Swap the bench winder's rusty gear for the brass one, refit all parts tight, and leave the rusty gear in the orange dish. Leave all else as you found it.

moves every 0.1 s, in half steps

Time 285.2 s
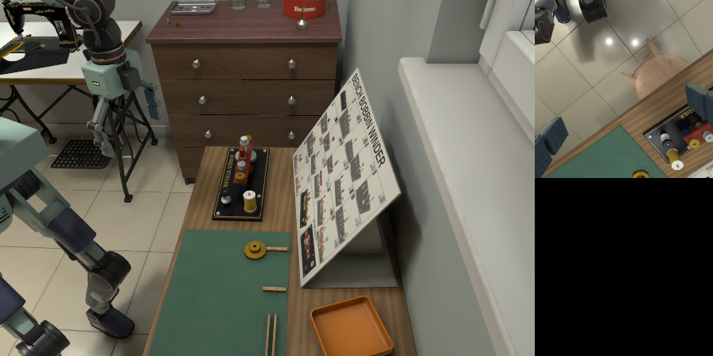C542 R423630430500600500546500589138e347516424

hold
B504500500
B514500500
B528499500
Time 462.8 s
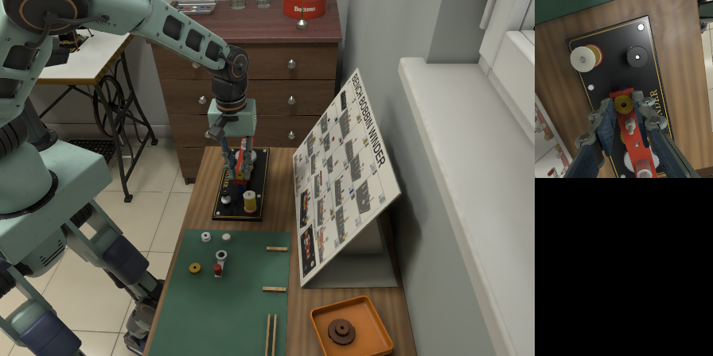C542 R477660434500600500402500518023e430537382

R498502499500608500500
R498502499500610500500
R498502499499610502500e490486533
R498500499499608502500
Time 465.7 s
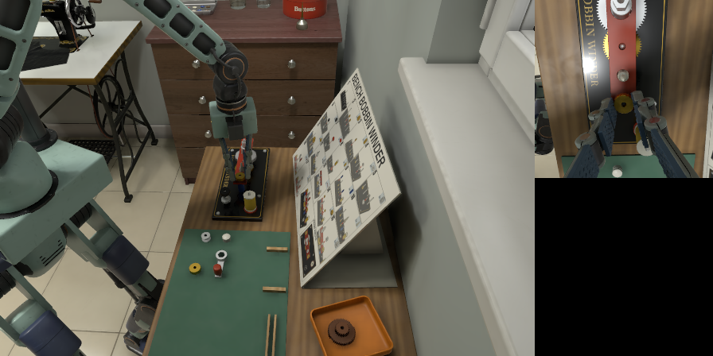C542 R477661434500600500599500512023e421529407

R500500500500548500500
R500500500500540500500
R500500500500524500500
hold
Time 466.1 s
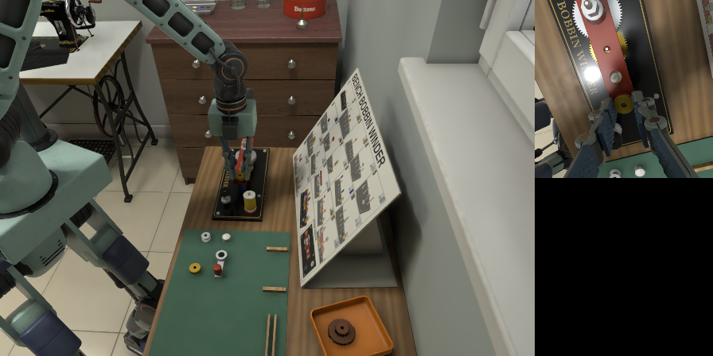C542 R477661434500600500600500490023e420529409

hold
R500500500500504500510
R500500500500504500505
hold
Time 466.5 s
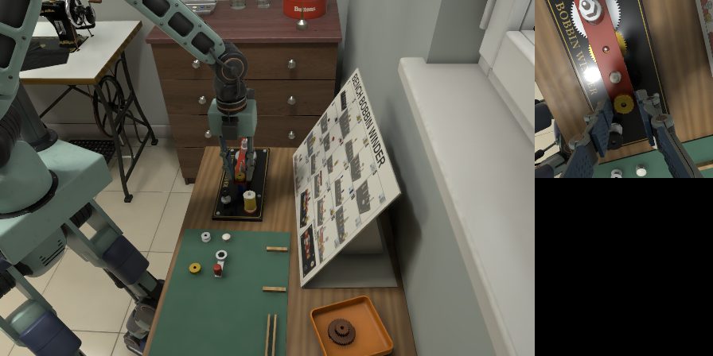C542 R477661434500600500599500489031e420529409

hold
R500498500
R500492500
R497484496500494500506
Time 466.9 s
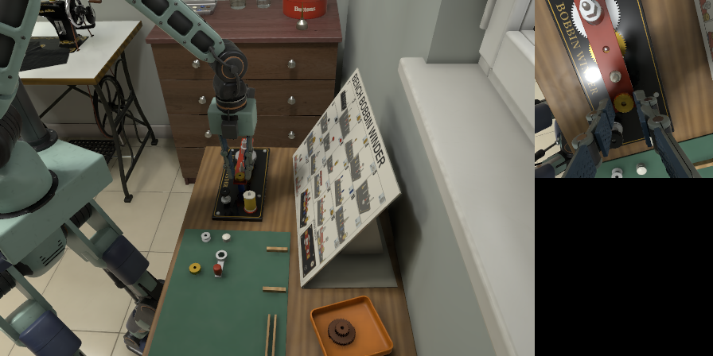C542 R477660434500600500599500488028e419528409

R491476478500460500500
R484472453500424500500
R477482432500410500500
R472494423500408500500
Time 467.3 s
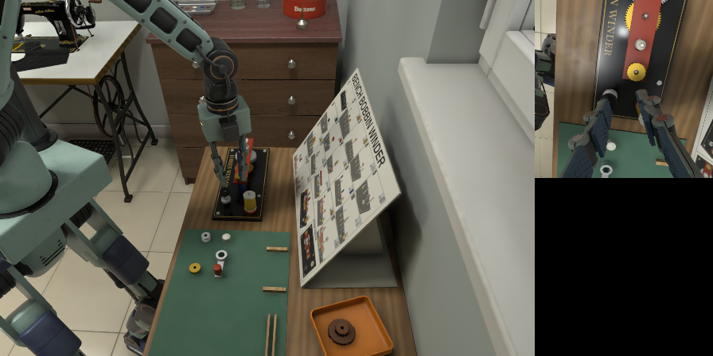C542 R473655422500600500591499542034e415524401

R471500420499406502500
R471502417499404502500
R470502419499406502500e477492445
R470502419500406500500
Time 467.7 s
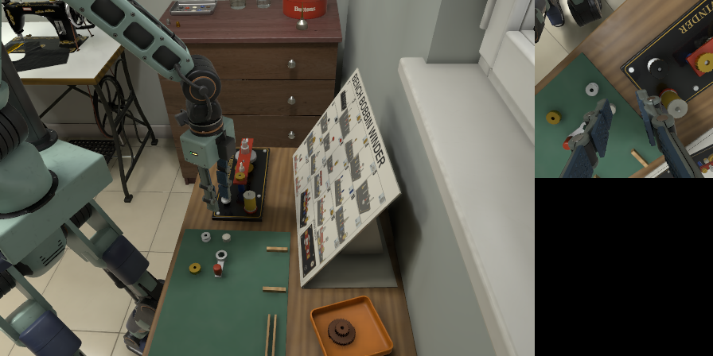C542 R467655405500600500541500591034e409522390

R471500417500406500500
R471502417499406502500
R471508417499406502500
R471516422499406502500
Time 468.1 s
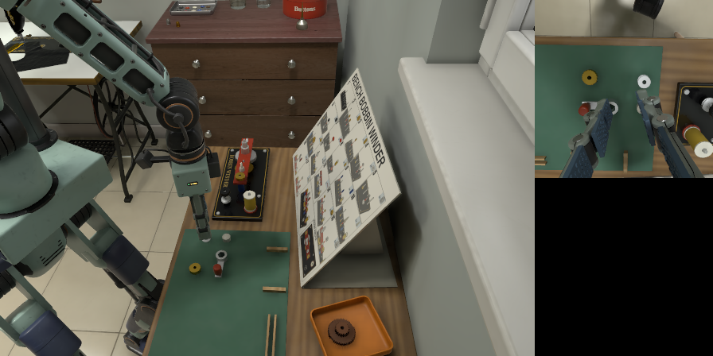C542 R460657386500600500471500596034e403521379

R474530428500406500500
R477544439500412500500
R486548461498444499500
R493544483
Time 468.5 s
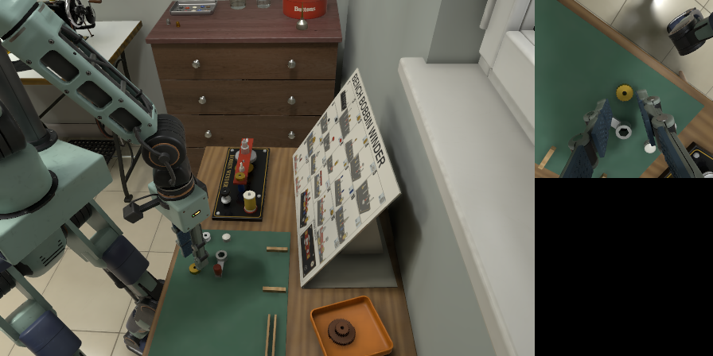C542 R457666375500600500428500569034e404524369

R498526495
hold
R500498500
hold
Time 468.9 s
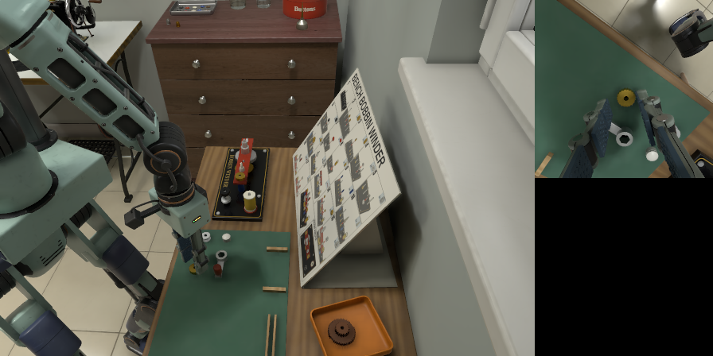C542 R456668375500600500428500569034e406526368

R500500500
R497506501
R494512504
R496518503
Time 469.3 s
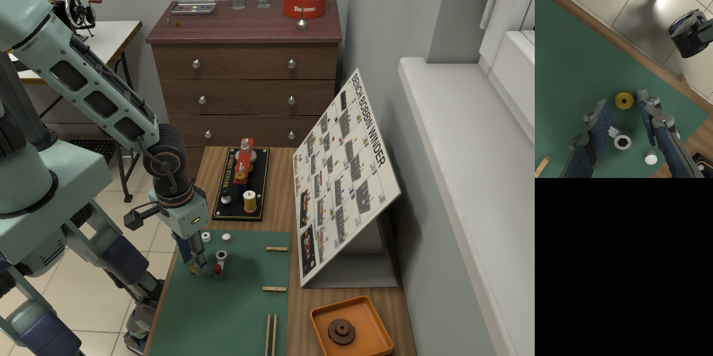C542 R456670375500600500428500569034e407526368

R497520501
R500518500
R500514500
R500508500
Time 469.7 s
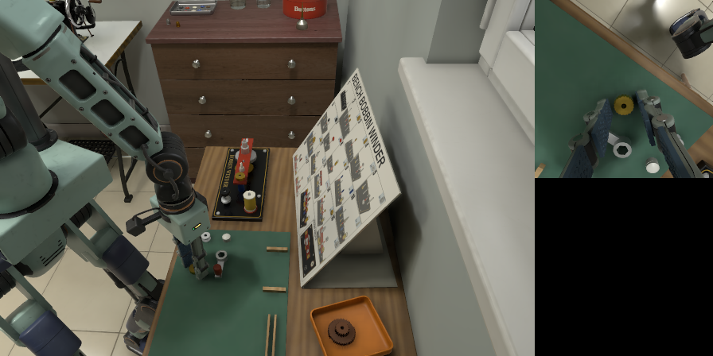C542 R456673375500600500428500569034e410528367

hold
hold
R500500500500500500466
hold
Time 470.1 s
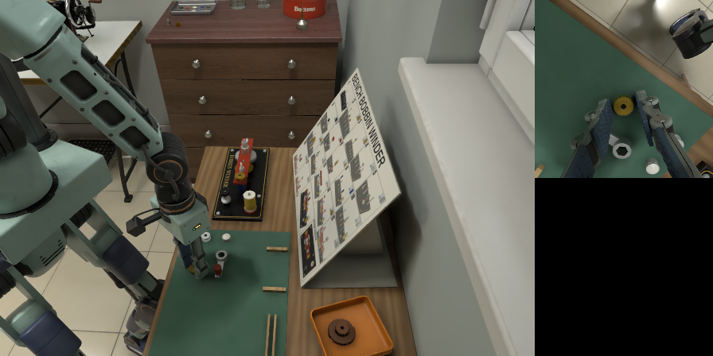C542 R456673376500600500428500569026e411528368

hold
hold
hold
hold
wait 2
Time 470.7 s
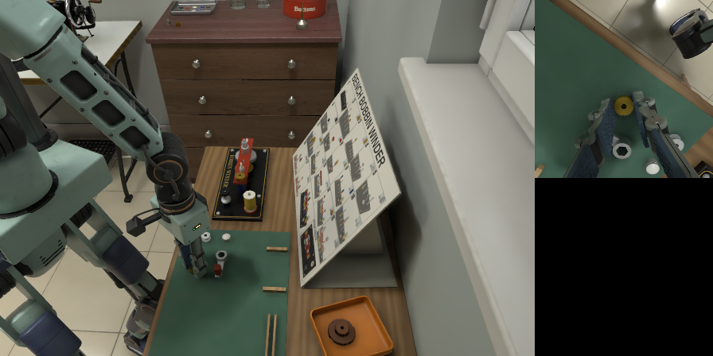C542 R456673376500600500428500569024e411528368

R500492500
R501482503500496500500
R506470519500470500500
R511462539502440501500
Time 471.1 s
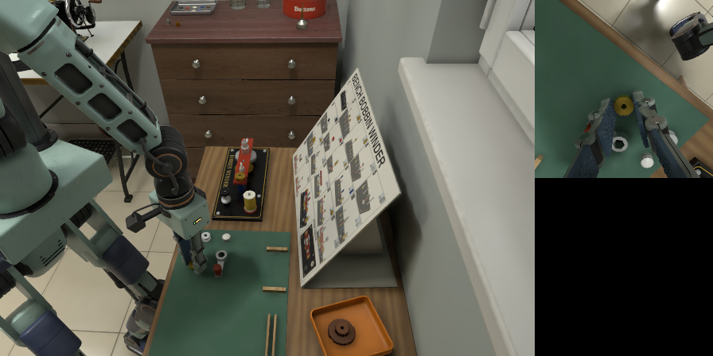C542 R456670377500600500422501562024e408526368

R517460567501428503500
R523464586500426500500e504498509
R527470597500426500500
R526472599502426501500
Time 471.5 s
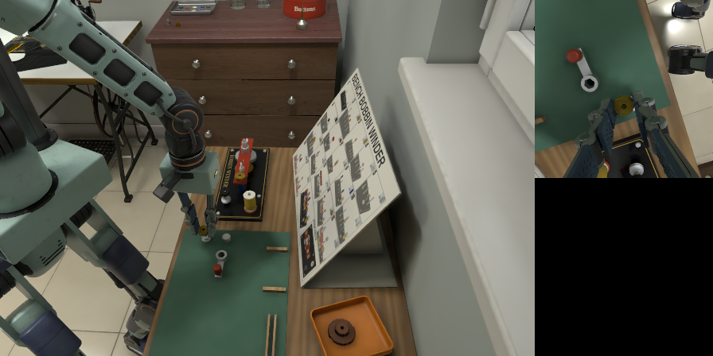C542 R460662395500600499401500511024e408525370

R526472599503426499500
R526472599503426499500
R527470597502426501500
R527470597500426500500
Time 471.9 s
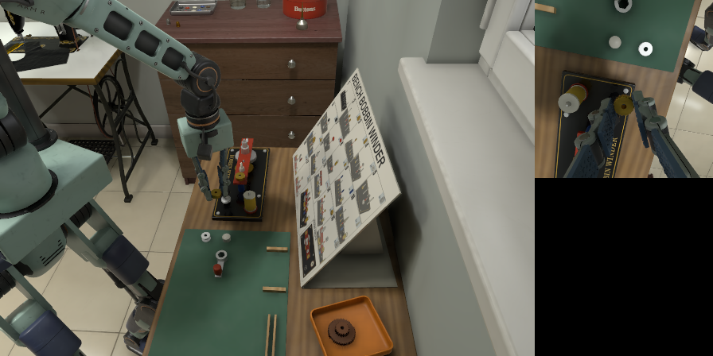C542 R466655416500600500410499456024e415529373

R526472599501426498500
R526472599503426499500
R527470597502426501500
R527470597502426501500
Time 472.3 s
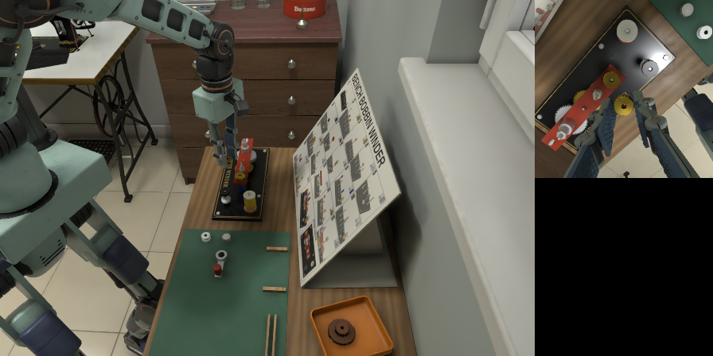C542 R472648438500600500448500415024e426535377

R526472599501426498500
R526474599501426498500
R526480599501428498500
R525492596503428499500e553556550
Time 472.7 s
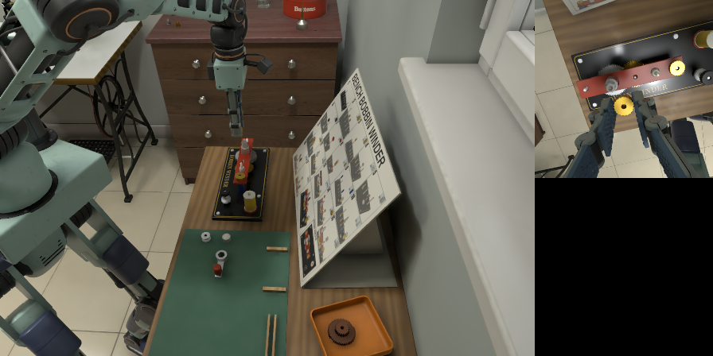C542 R477643459500600500502500400024e437544387

R520526580503426499500
R516560560501430498500
R509572531501458498500
R503564508503486499500
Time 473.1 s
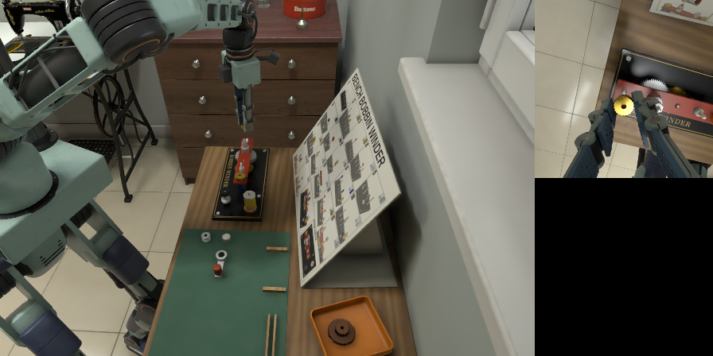C542 R480651473500600500545500411024e447557396

R499536497
hold
R500500500
hold
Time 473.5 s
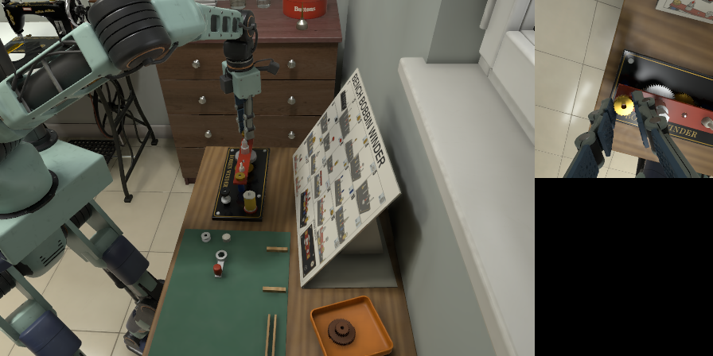C542 R480657473500600501547501412024e448559395

R501502498
R501506498
R501512498
R500516500498500499500
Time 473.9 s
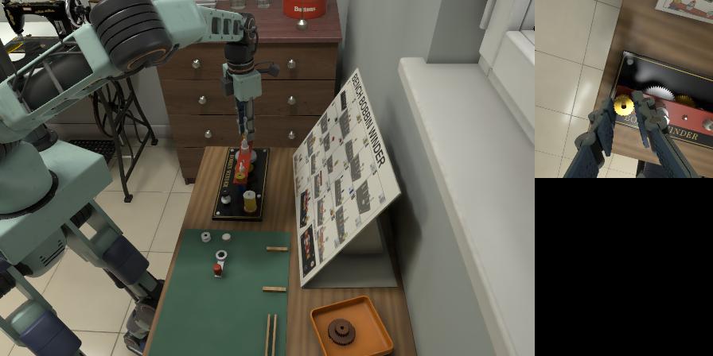C542 R480659473500600501547501412024e449559395

R500514500
R500508500
hold
hold
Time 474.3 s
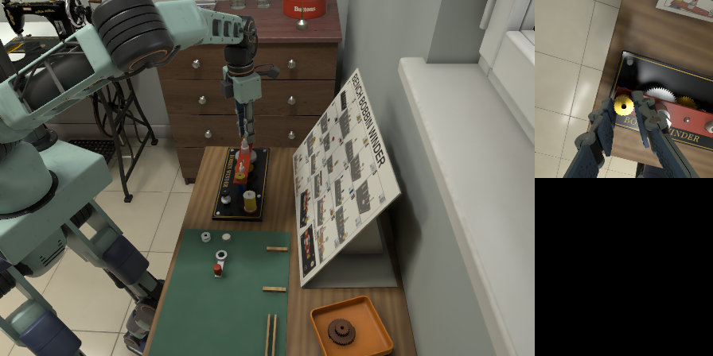C542 R480661473500600500547500412024e449560396

R500502500500520500500
R500502500500544500500
R500502500500572500500e493486510
R500502500500596500500
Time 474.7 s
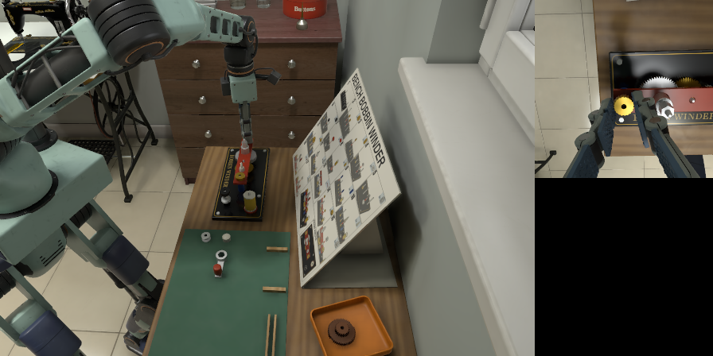C542 R480661473500600500517500401024e448558397

R500502500500606500500
R500502500500608500500
R500502500500610500500
R500502500500610500500e485478521
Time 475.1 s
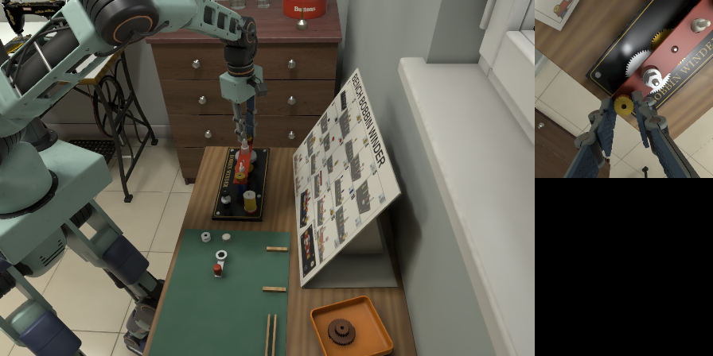C542 R480661473500600500440500420024e444552402

R500502500500610500500
R500502500500608500500
R500502500500610500500
R500502500500610500500
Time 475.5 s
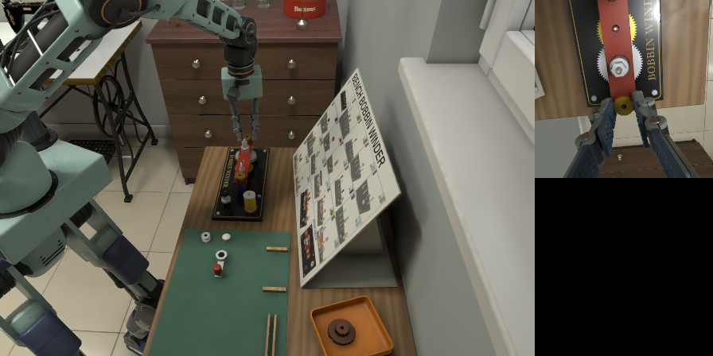C542 R480661473500600501400500502024e440547408

R500502500500610500500
R500502500498610499500
R500502500499608502500e484490526
R500502500499610502500
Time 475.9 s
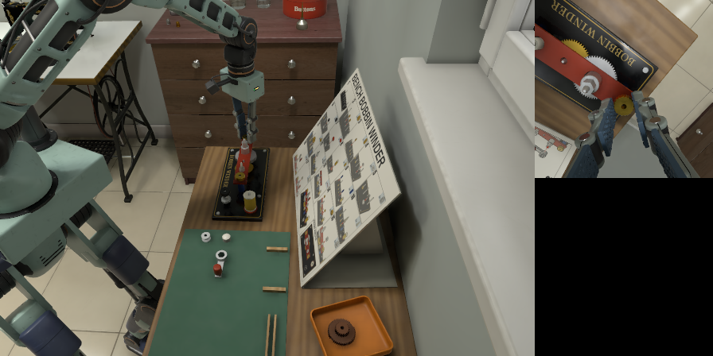C542 R480661473500600500434499575024e435543414

R500502500500608500500
R500502500498610499500
R500502500498610499500
R500502500500610500500
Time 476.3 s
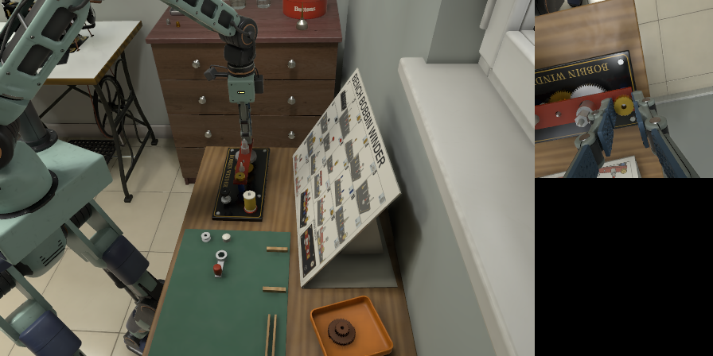C542 R480661473500600500512500599024e431541420

R500502500500608500500
R500502500500608500500e485496524
R500502500500610500500
R500502500500610500500
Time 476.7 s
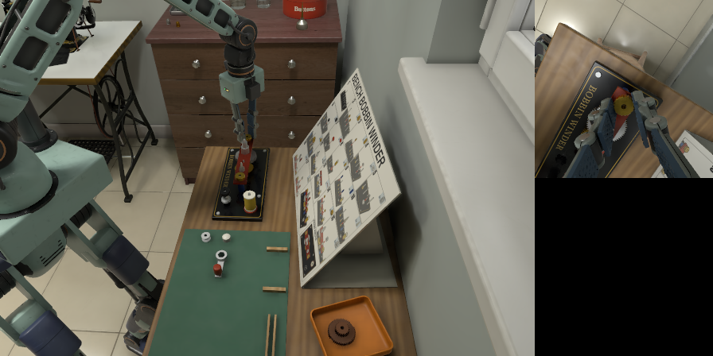C542 R480661472500600501581500559024e427539426

R500502500497608501500
R500502500497606501500
R500502500500582500500
R500502500500554500510
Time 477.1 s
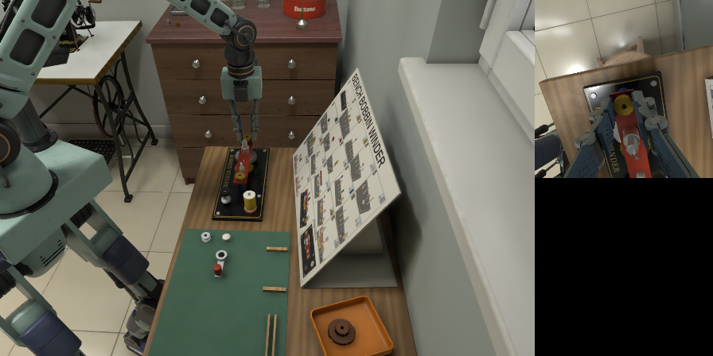C542 R480661472500600501600500494024e423538431

R502502501500528500505
hold
R500500500
hold
hold
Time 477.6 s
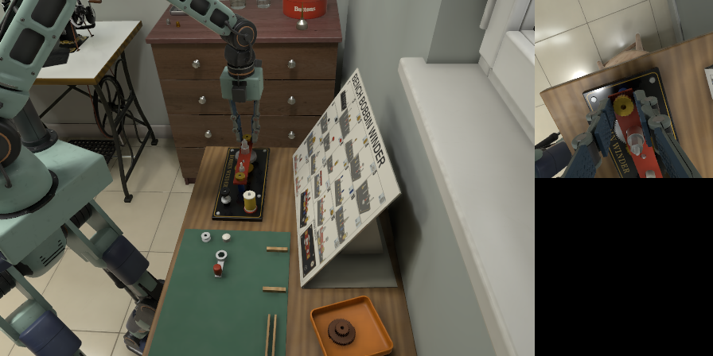C542 R480662472500600501599500486029e422539432

R500500500500454500500
R500500500500410500500
R501500498500392500500
R500500500500392500500
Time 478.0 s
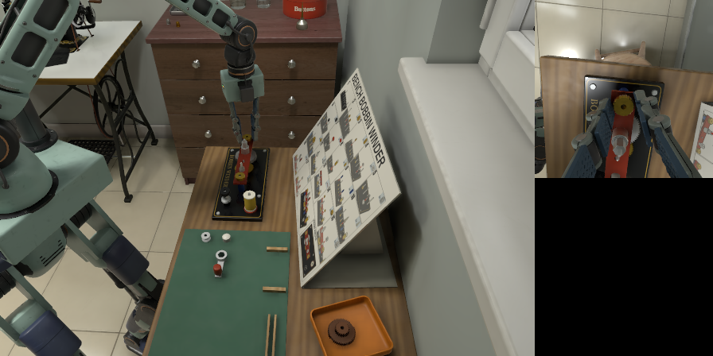C542 R480661472500600501596500529029e425539429

R500500500500390500500e524506467
R500500500500392500500
R500500500500392500500
R499500502500392500500
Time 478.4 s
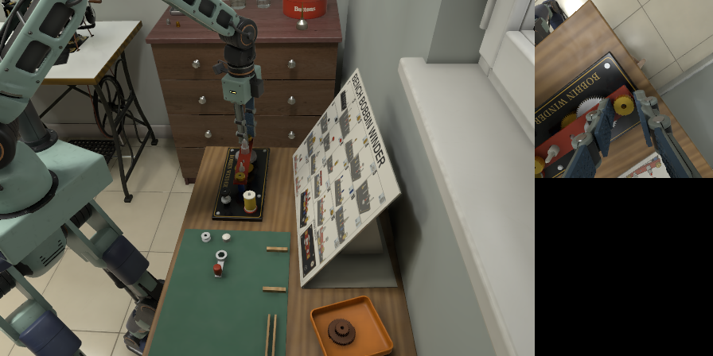C542 R480661472500600500534500594029e429540422

R500500500499394502500
R500500500500392500500
R500500500500392500500
R500500500500392500500
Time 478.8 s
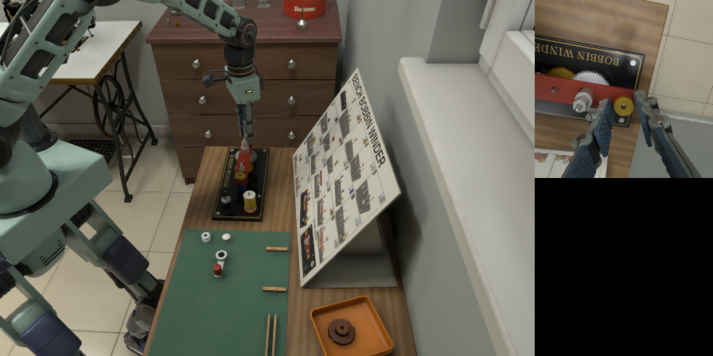C542 R480661473500600500464500593029e433542417

R502500501500392500500
R500500500500392500500e525518468
R498500499499392502500
R501500498500392500500
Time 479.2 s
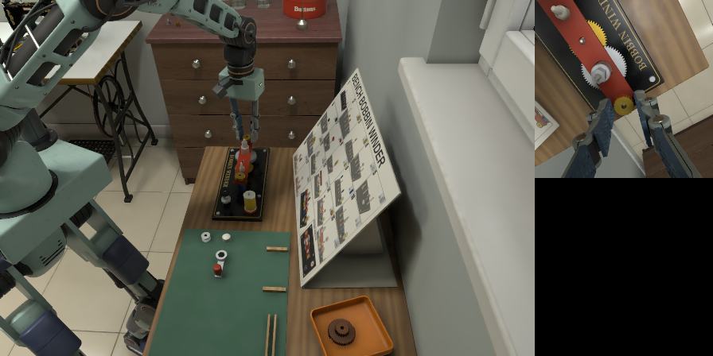C542 R480661473500600500404500527029e438546410

R500500500502392501500
R500500500500392500500
R500500500500392500500
R499500502500392500500
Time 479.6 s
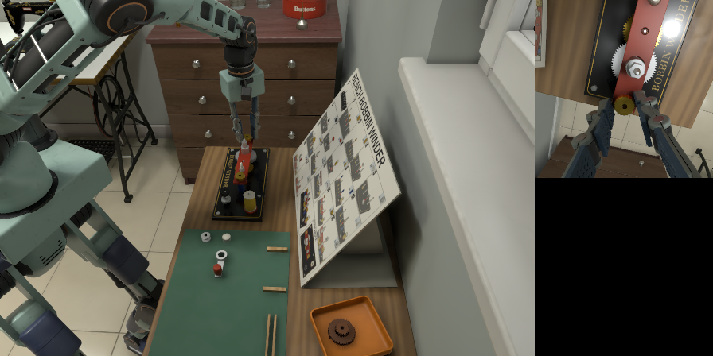C542 R480661473500600500415500448029e442550405

R500500500500392500500
R500502500500392500500e521530473
R500500500500392500500
R500500500500392500500
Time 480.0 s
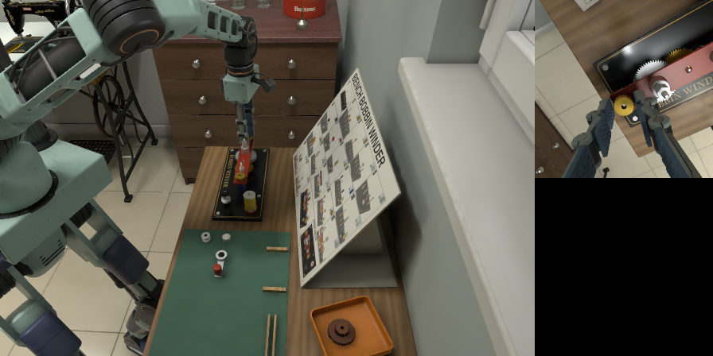C542 R480661473500600500480500402029e447556399

R500500500500392500500
R500500500500400500500
R500500500500436500500
R500500500500478500500
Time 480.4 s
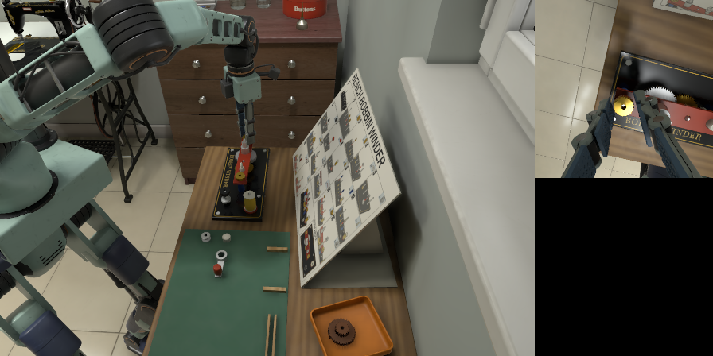C542 R480661473500600500546500411029e449560396

hold
R500500500
R500500500500502500489
R500500500500508500500
